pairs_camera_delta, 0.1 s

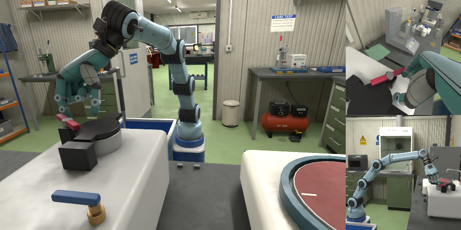R -237 -10 517, 11 99 -2, -99 11 5, 30, tips 18 22 148, 18 89 149, 8 52 88, -12 48 78, -26 47 71. Camera 434, -4 -94 -35

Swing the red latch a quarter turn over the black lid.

position x=-19 y=+5 z=-12 rotation rx=-0.1 ry=+0.1 rz=+0.0 grip=+4 thumb thumb_x=+0 thumb_y=-1 thumb_z=+0 index index_x=-1 index_y=+8 index_z=+0 middle middle_x=+0 middle_y=+0 middle_z=+0 ring ring_x=+0 ring_y=+0 ring_z=-1 little little_x=+0 little_y=+0 little_z=-1
